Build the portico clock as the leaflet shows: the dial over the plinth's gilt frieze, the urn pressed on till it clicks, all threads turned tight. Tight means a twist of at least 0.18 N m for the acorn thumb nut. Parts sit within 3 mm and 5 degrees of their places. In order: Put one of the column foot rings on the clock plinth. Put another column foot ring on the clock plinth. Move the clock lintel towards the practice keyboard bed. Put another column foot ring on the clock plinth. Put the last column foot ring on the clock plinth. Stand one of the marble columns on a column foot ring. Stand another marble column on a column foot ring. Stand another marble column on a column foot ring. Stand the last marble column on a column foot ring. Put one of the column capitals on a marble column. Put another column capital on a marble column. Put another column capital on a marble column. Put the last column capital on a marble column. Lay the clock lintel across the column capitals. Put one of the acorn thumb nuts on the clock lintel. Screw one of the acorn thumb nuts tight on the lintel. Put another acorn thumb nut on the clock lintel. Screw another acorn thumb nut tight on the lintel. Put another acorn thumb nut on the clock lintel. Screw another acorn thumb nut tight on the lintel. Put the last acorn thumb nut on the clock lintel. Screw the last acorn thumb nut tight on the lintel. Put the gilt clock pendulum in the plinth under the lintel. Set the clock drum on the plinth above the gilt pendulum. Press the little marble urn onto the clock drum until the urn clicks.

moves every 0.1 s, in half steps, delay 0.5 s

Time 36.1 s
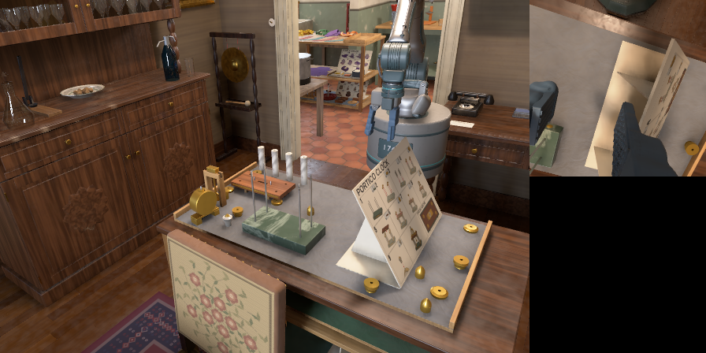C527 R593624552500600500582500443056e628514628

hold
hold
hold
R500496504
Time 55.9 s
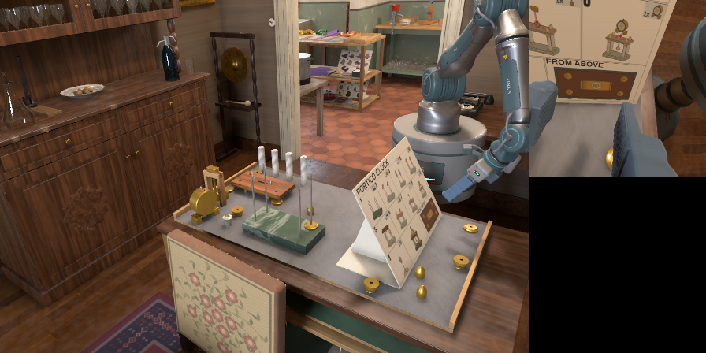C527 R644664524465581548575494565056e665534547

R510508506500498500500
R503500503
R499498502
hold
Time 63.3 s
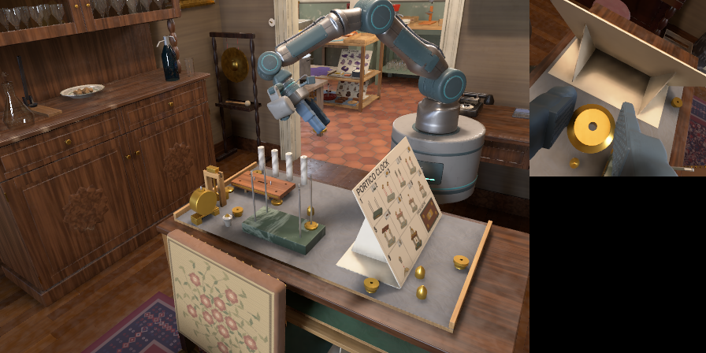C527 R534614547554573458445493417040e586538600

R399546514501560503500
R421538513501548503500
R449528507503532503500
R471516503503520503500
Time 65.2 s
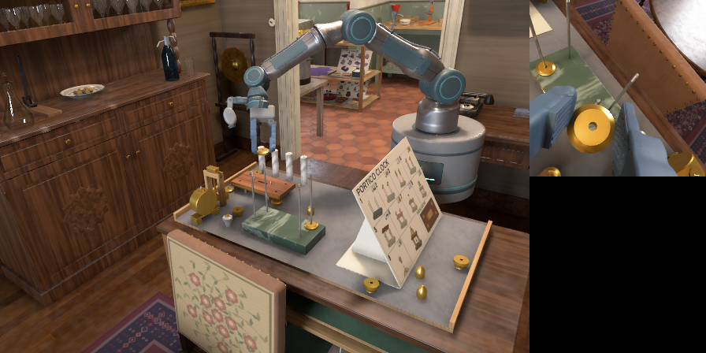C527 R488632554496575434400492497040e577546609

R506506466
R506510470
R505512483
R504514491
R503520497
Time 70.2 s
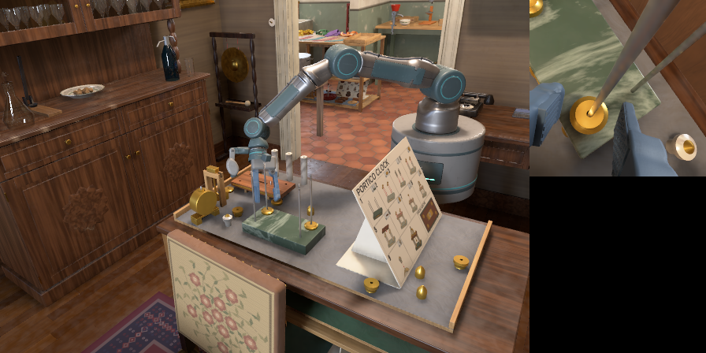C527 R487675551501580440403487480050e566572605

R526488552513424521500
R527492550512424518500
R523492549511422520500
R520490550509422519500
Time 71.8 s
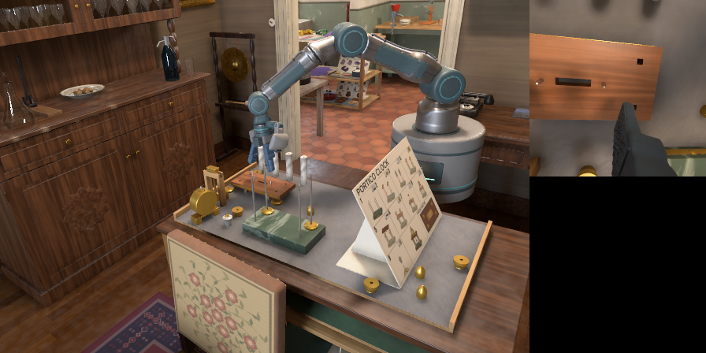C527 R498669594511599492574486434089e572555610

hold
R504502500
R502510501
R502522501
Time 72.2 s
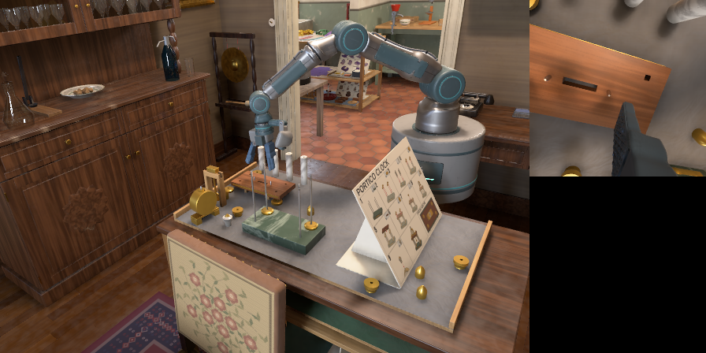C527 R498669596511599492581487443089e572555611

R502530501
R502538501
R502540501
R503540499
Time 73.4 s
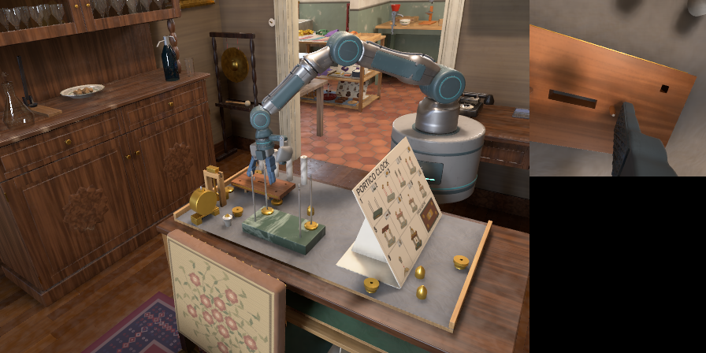C527 R498684596511599492581487442089e568565610

R501504503500500500460
R501504503500500500460
R502504501500500500460
R502504501502500501460
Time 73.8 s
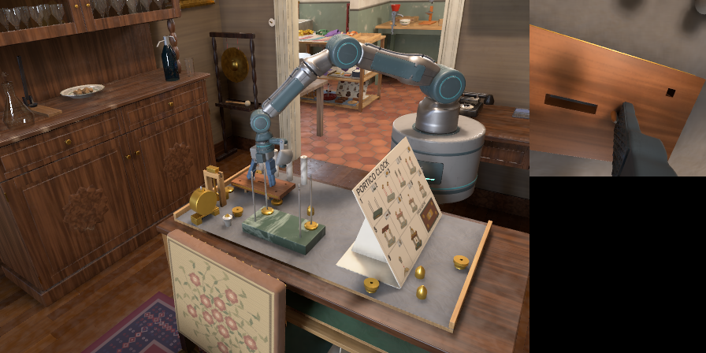C527 R498686596511599492581487442089e567566610

R502504501502500501490
R502504501500500500490
R504504502499500502490
hold
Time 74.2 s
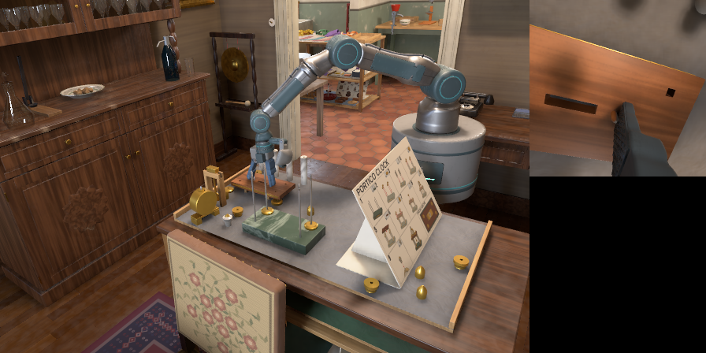C527 R498686596511599492581486442085e567566610

hold
hold
hold
R504500502
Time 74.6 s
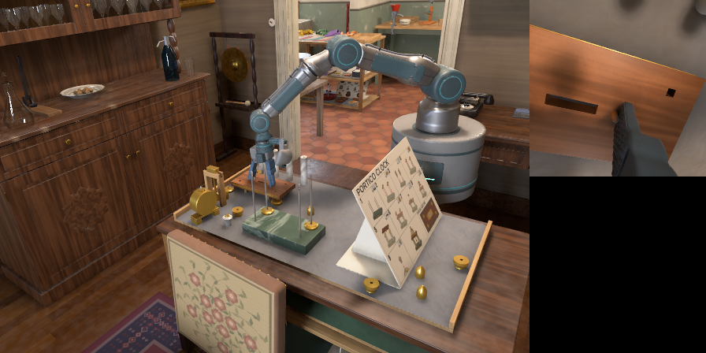C527 R498686596511599492581487442084e567566610

R504496502
R504490502
R504484502
R502480501
R502480501
R502486501
R502490501502500501500
hold
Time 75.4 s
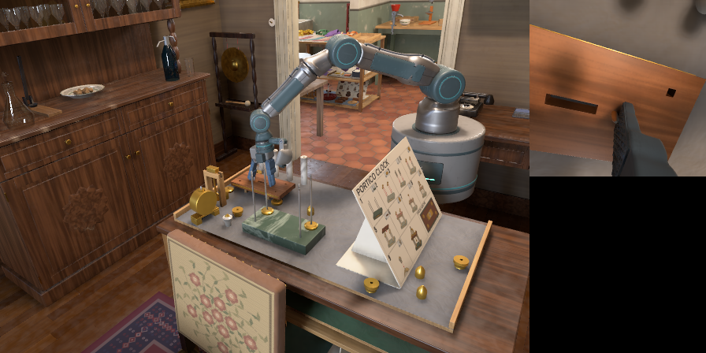C527 R498686596511599492581486442084e567565611

hold
R504492502
R504486500
R510478498
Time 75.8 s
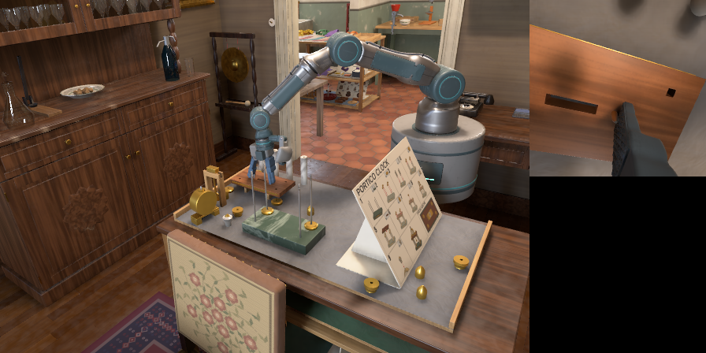C527 R498683596511599492581486442084e568564611

R518472492
R537470483
R559474473500500500500
R581480462501500498500
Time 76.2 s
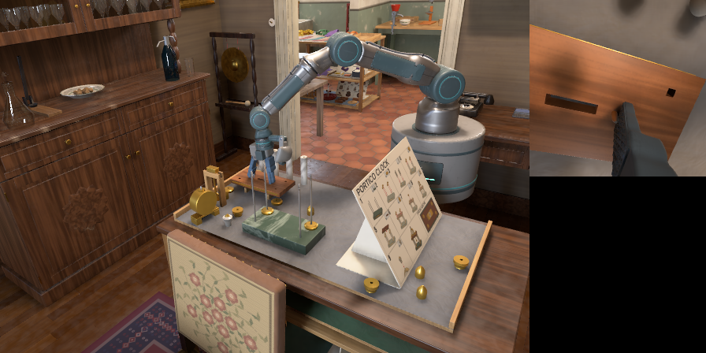C527 R498683596511599493581487442084e568563611

R596488456
R605498451499500497500
R610502450
R610506450499498497500
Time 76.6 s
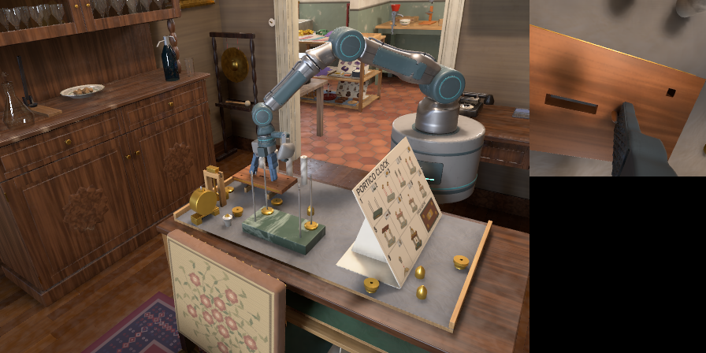C527 R503679594511599493581487442084e572555609

R610508450
R604512452498498499500
R598514456
R586514466499500502500
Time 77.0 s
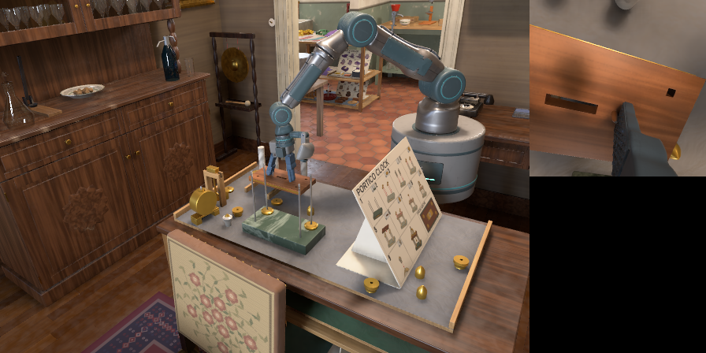C527 R522678584512599492580486442084e580544603

R569512475
R547508485499502502500
R529504493
R513498499
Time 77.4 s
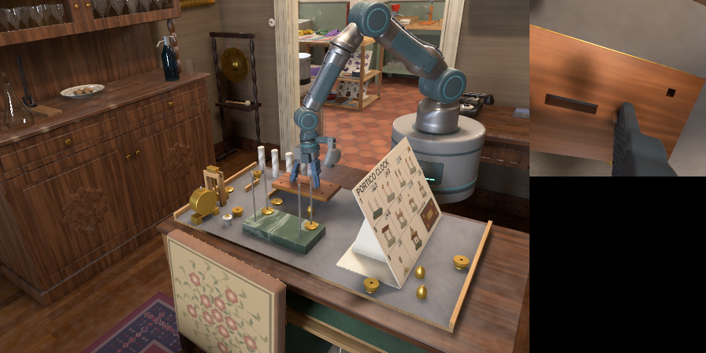C527 R544681574512599492581485443084e587538596

hold
hold
hold
R504500502
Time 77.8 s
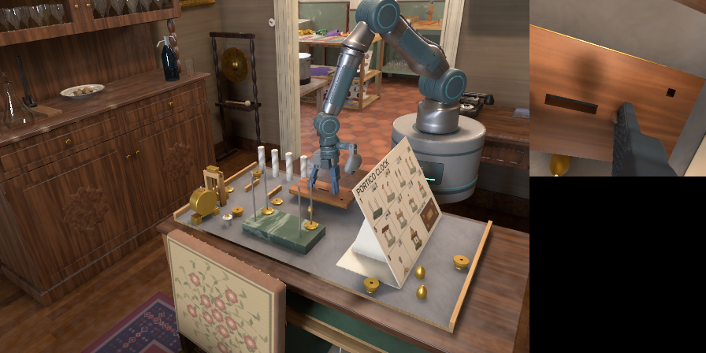C527 R556684570511599491581486443084e590536592

R504504502
R502510501
R502514501
R502518501502500501500
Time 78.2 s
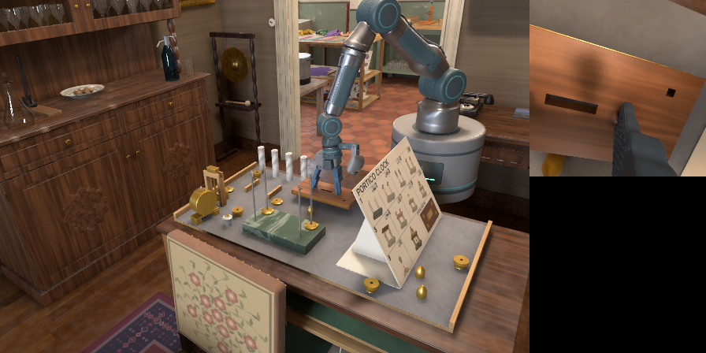C527 R557684569511599491581485443084e591536592

R503520499
R503516499
R504512502
R502506501
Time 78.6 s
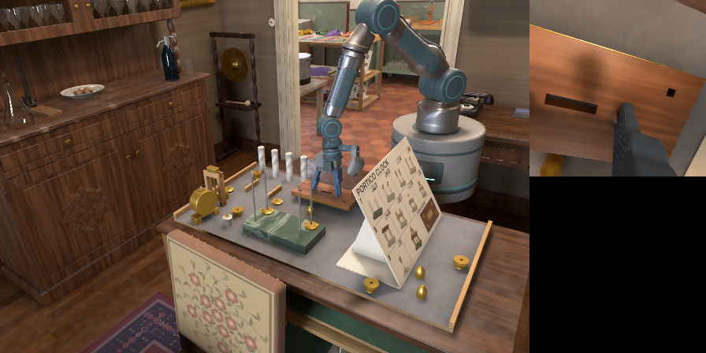C527 R557687569512599491581485443084e589538592

R502502501
hold
hold
R504500502500500500510
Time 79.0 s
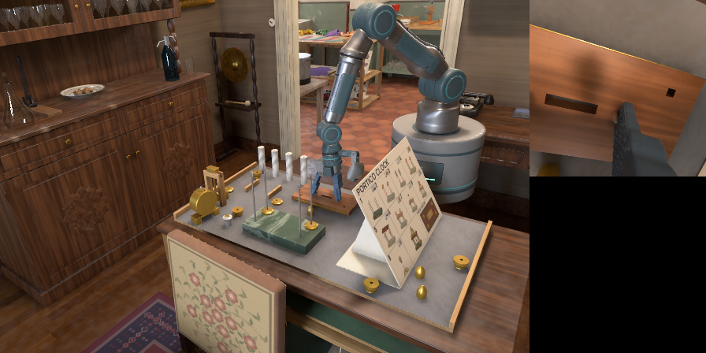C527 R557691569512599492581486443084e587541591

hold
hold
R502498501
hold
hold
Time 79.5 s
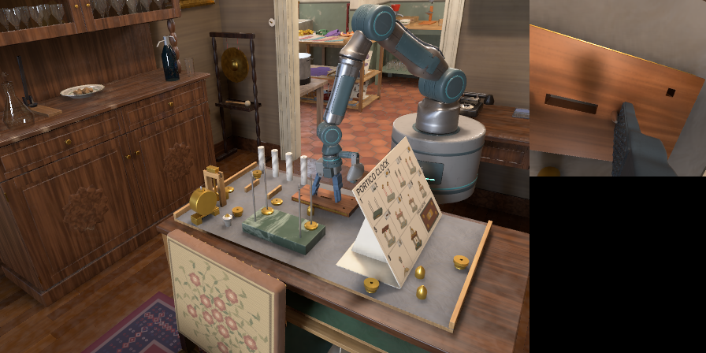C527 R557691569511599492581486442084e587541590

R502494501
R504488500
R504474500
R504460500
R500448500503496499500
R492442503505488498500
R473448508512474496500
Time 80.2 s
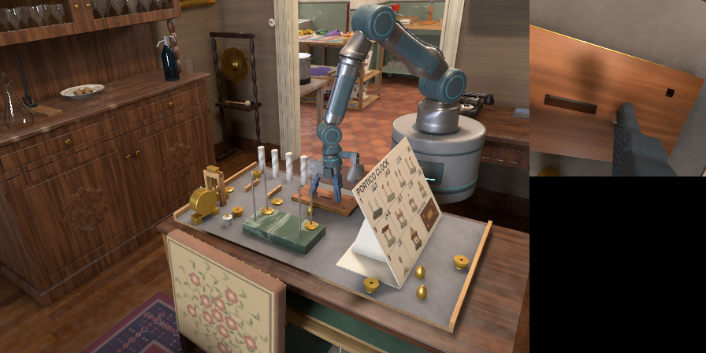C527 R557691569511599492581486442090e587541590

R454460518519460495500
R428480528530444495500
R407492535539432499466
R393500538545426501500
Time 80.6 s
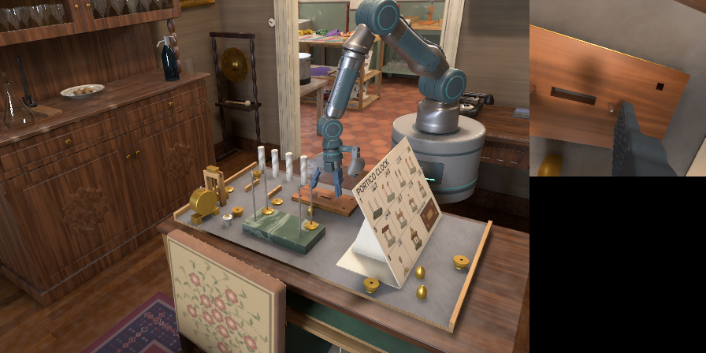C527 R557683569512599493582486444090e592535592

R388502536549426503500
R386504535550428506500
R387504531548432509500
R402504527542442509500
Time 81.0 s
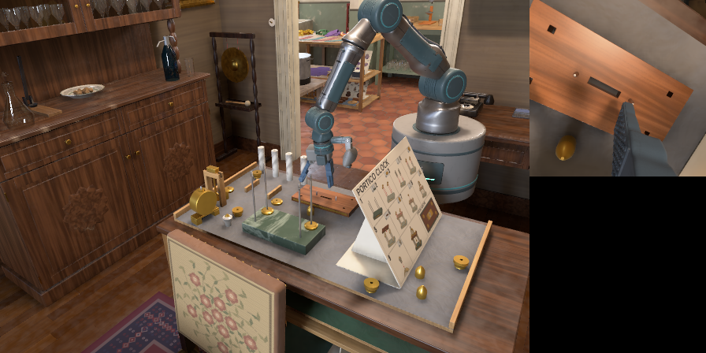C527 R545676574514598513595490471090e589540588

R421502519533456509500
R445502512523470507500
R469502507515482506500
R488500502
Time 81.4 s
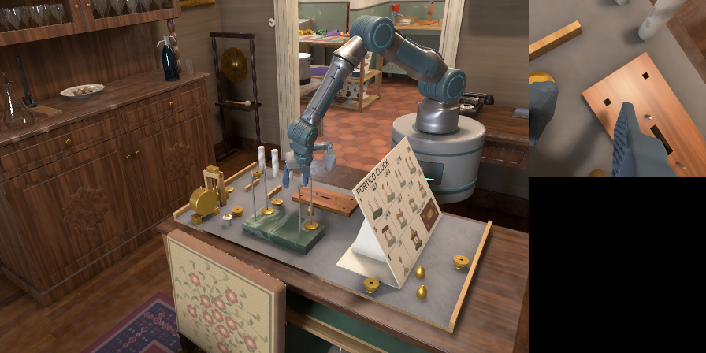C527 R521677581497588547598493519056e582554580

hold
hold
R504498502500498500500
hold
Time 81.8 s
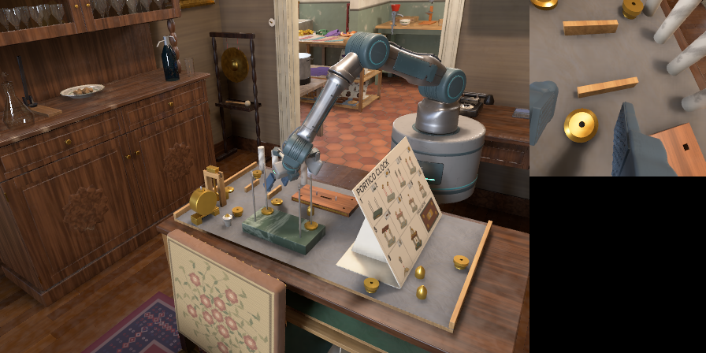C527 R506678584478576561589491544056e580562577

R504498502
R504502502
R504510502
R504520500
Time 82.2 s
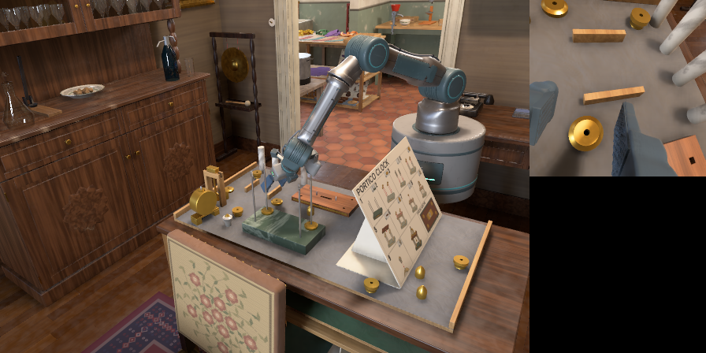C527 R505678584476575562589491545056e580562577

R504526500
R504532500
R504536502
R504536502
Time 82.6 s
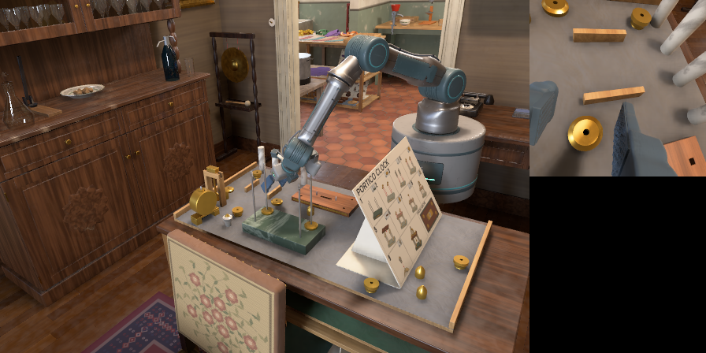C527 R505679585475575562588491546056e579563577

R504532502
R503524499
R503518499
R500510500
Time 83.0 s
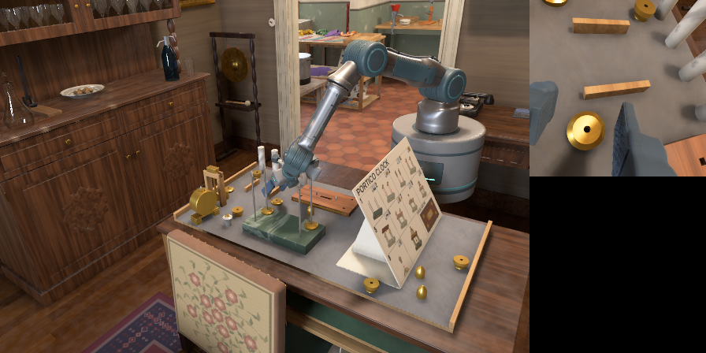C527 R505685584475575562588491546056e578568575

R500506500
R500502500
R502502501
hold
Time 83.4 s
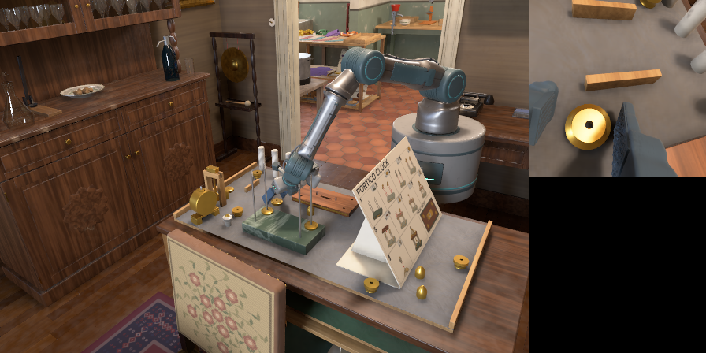C527 R505692584476575562588491546056e576572575

hold
hold
R502500501501500498460
R502500501501500498490
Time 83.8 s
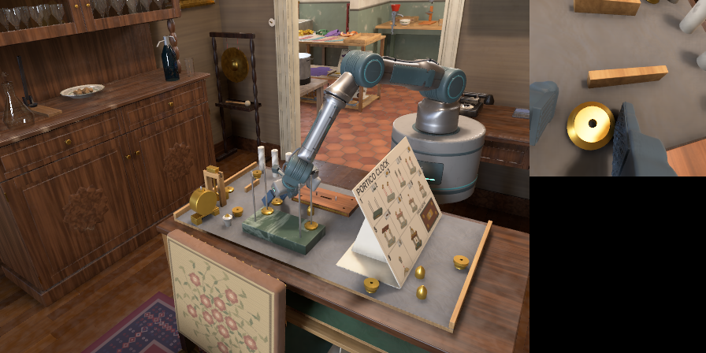C527 R505693584475575561588492546055e576574575

R504502502501500498460
R506500502501500498460
R506500502501500498490
R506500502500500500490
R506500502500500500490
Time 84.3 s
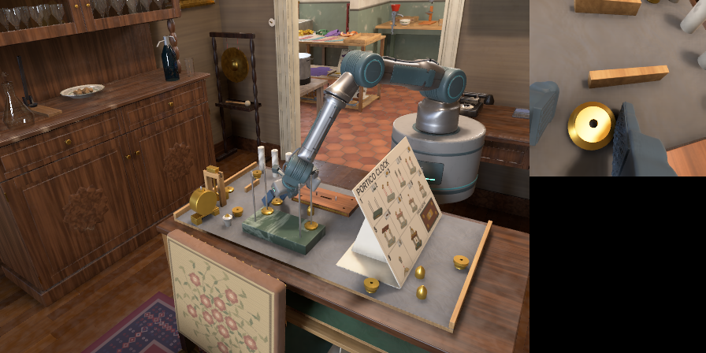C527 R504693584475575561588492546041e576574575

hold
hold
hold
hold
R506496502
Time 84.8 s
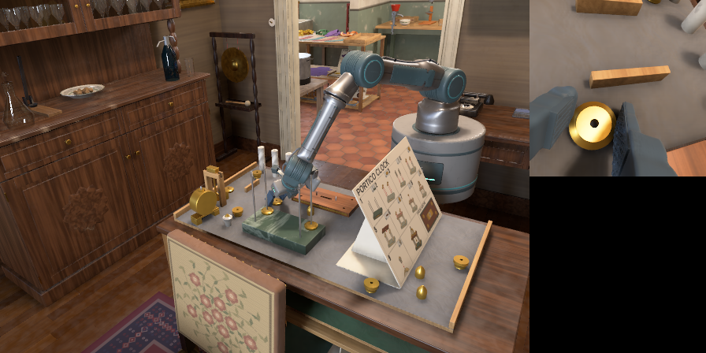C527 R505693584475575561588492546039e576573575

R504488502
R503468499501498498500
R502446496501494498500
R501418492500488500500
R499398487500482500500
R498382480499474497500
R496376474500468496500
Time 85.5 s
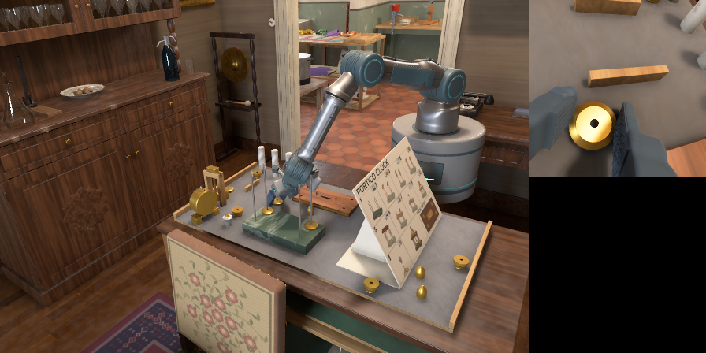C527 R505692584475575561588491546039e577572575

R493374469502464496500
R491376464501462498500
R489380454501458498500
R486384444500454500500
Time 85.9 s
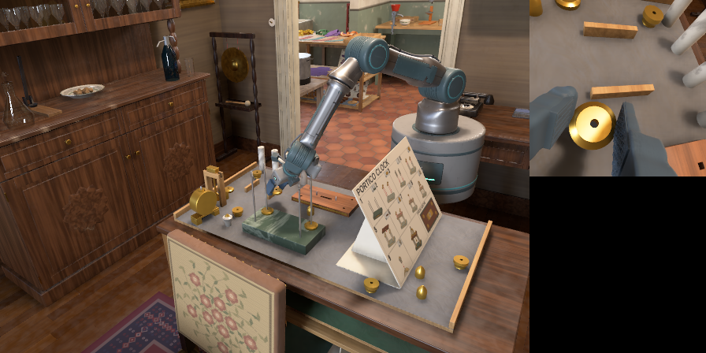C527 R504675582469575558583491555039e583556577

R482398430499448502500
R474416416497444501500
R468444404497442503500
R463468400498442504500
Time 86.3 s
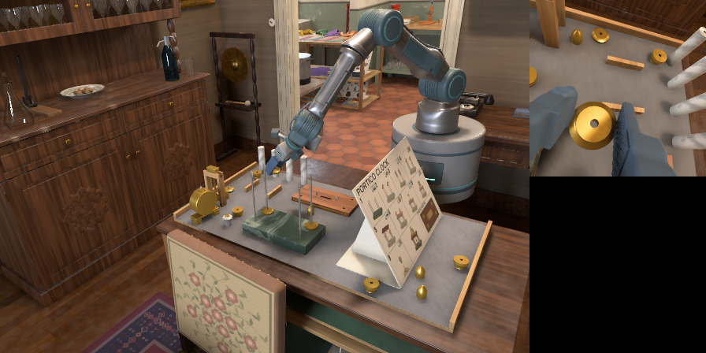C527 R502651575457576549565489575039e594538581

R465492412498452506500
R470506427496464505500
R481514453497478503500
R489510474497488501500
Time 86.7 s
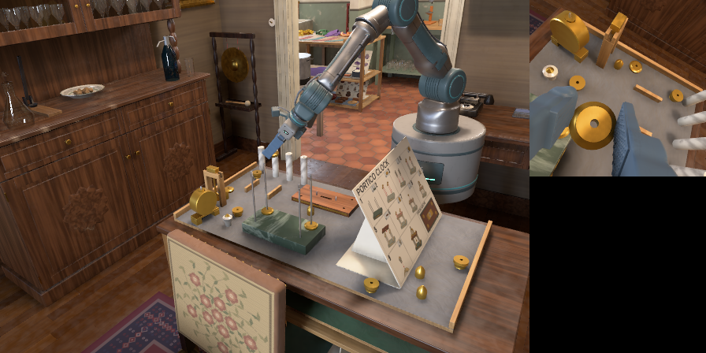C527 R497631560442576529533489594039e602529584

R498506490
hold
hold
hold
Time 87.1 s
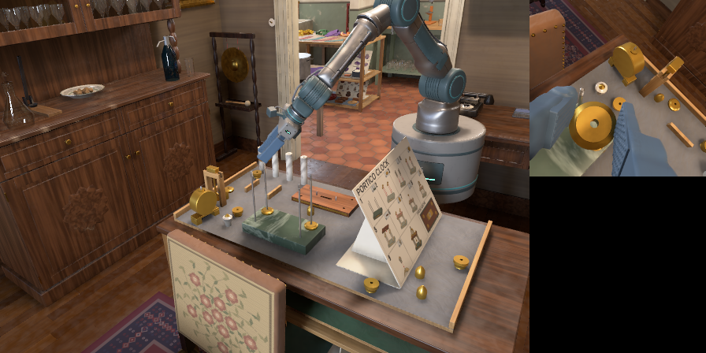C527 R490631542434575508503491600039e600532581

R496498500
R487498499
R478500502
R471504501
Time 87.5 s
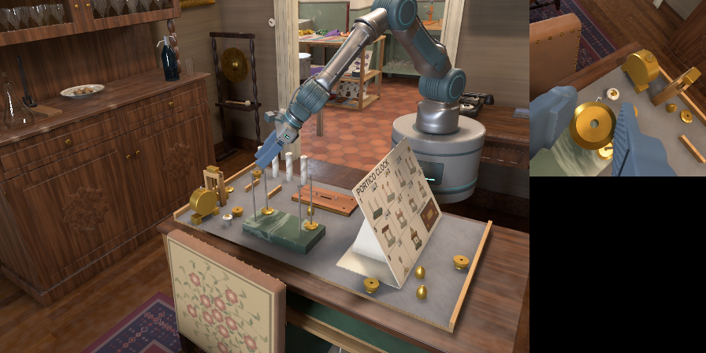C527 R489632540434575506499492600039e599533581

R470508500
R472508499
R482510501
R493514501499498502500
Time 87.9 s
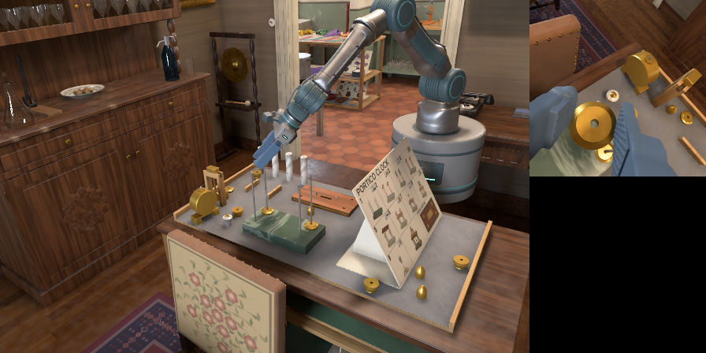C527 R486632540434575506500492600039e598535581

R502522501
R504530502
R504540502
R504552502
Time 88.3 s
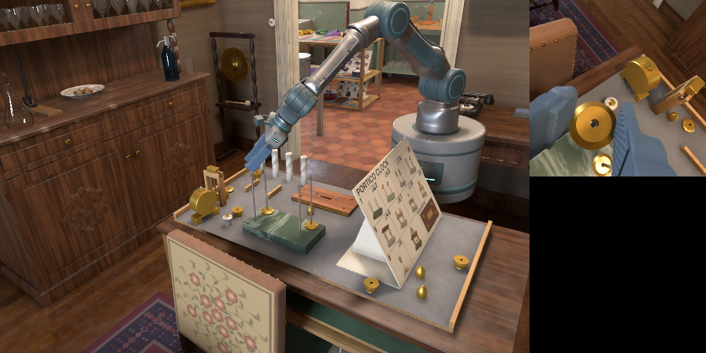C527 R480635540434575506500492600039e594540580

R504560500
R504564500
R504566502
R504568502
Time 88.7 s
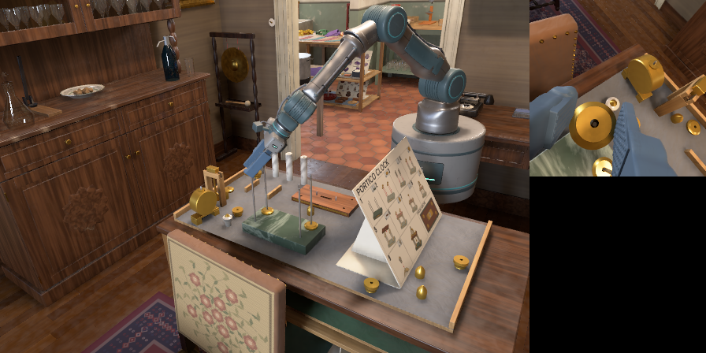C527 R480642540434575505499492600039e591542579

R502566501
R504568502
R504568502
R504566500
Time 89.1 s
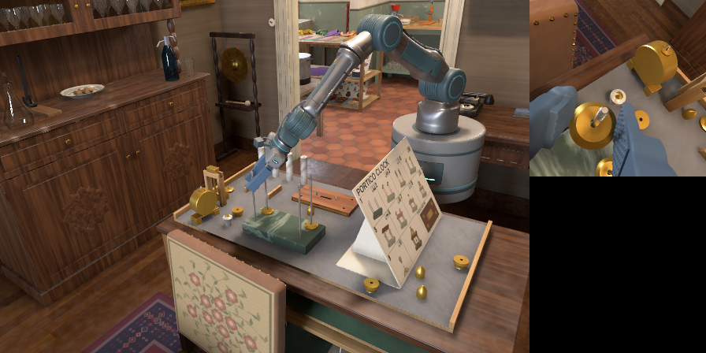C527 R480655540434575505499492600039e588549576

R504560500
R504552500
R504540502
R504528502
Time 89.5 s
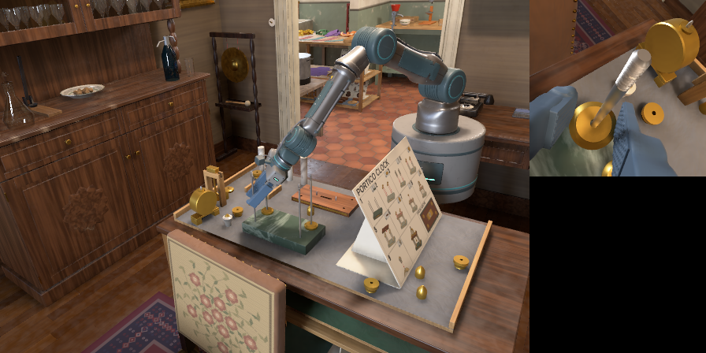C527 R480670540434575505499492600039e583558574

R504514502
R504506502
hold
hold
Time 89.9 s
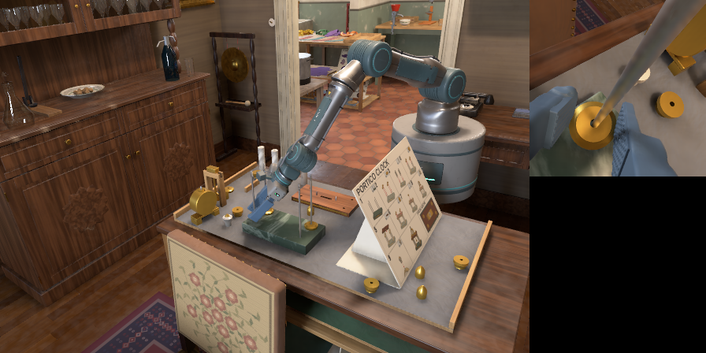C527 R480682540434575505499492600039e580566572

R504496502500500500511
hold
hold
hold
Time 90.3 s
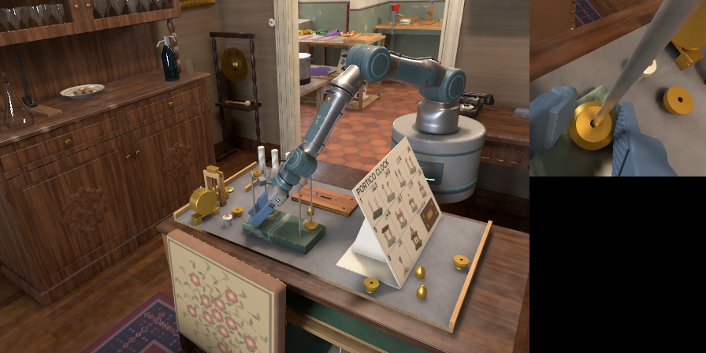C527 R480685540434575505499492600039e580568572

hold
hold
R504492502
R503484503502502501500
R502464505502504501500
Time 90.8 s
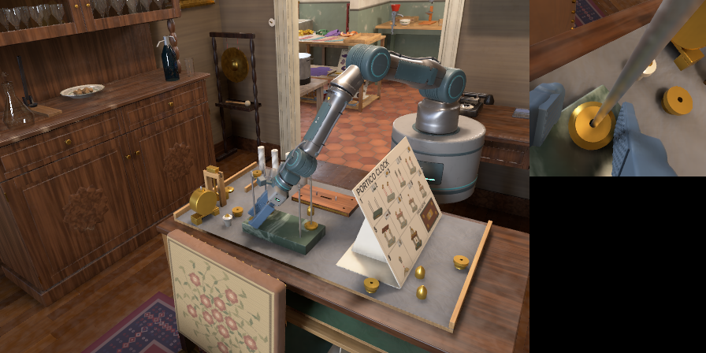C527 R480684540434575505499492600050e580568572

R504444506501508498500
R503416508501514498500
R505394509501518498500
R506380507501524498500
R506374507499528497500
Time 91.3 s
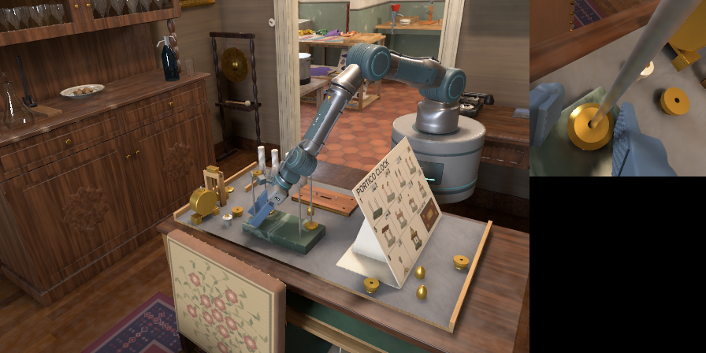C527 R479682540434575507500491600050e581566572

R507372505497530497500
R509370504493532497500
R512370503487536499500
R516374504485540500500
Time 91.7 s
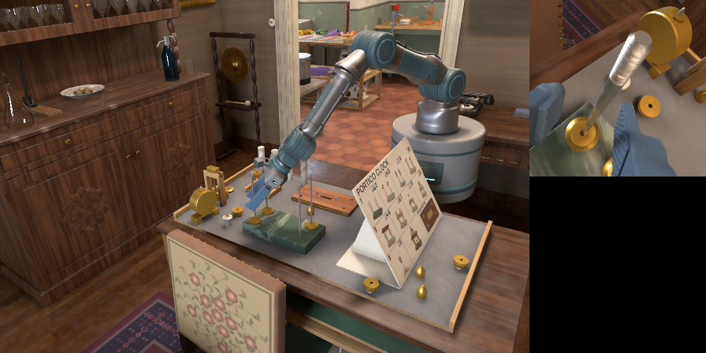C527 R480662542436576515512491599050e585555573

R526386511484548502500
R535404519486554503500
R550440530490560504500
R563480541495562502500
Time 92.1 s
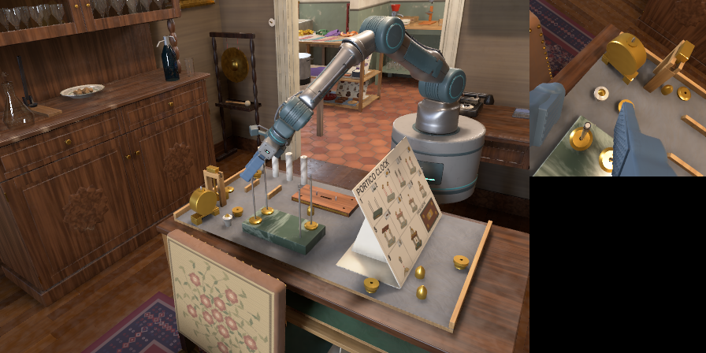C527 R481636543442578525534496594050e591546575

R573528554503562499500
R578560563507562494506
R583580565508564490500
R585582566506568490500
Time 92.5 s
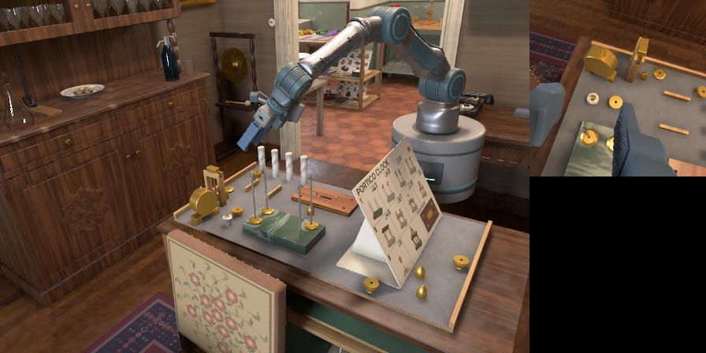C527 R488617546452580536566506575050e595541576

R590580565506572492500
R591578562506576492500
R589578557506576492500
R582580552506570490500
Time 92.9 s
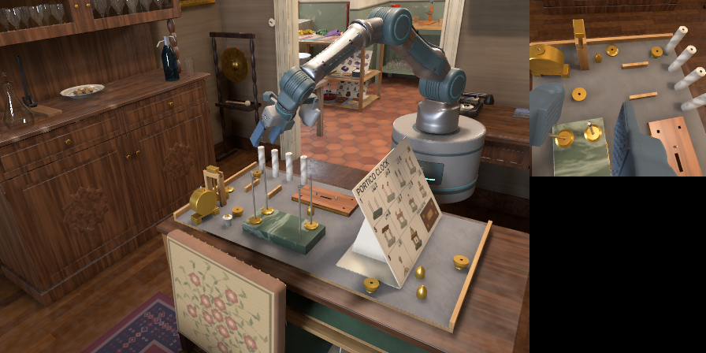C527 R503626557475580554592502540053e593544574

R570572544506558490500
R555560534506544492500
R536540522504526495500
R523524512502514496500
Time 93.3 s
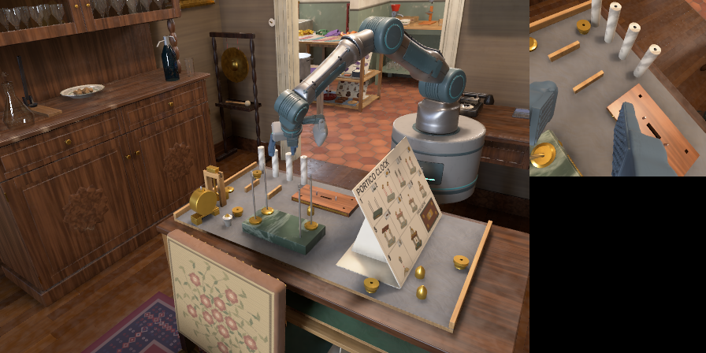C527 R520643569510579561599496489056e587551576

R513508505
R505502504500502500500
hold
R502498501
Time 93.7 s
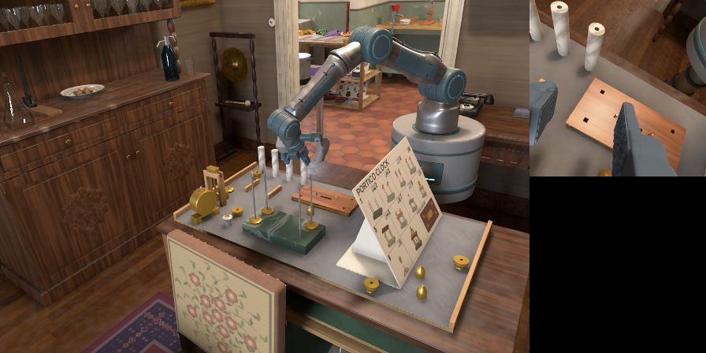C527 R531655576533575557590492458056e581557578

hold
hold
B500497500
B500488500
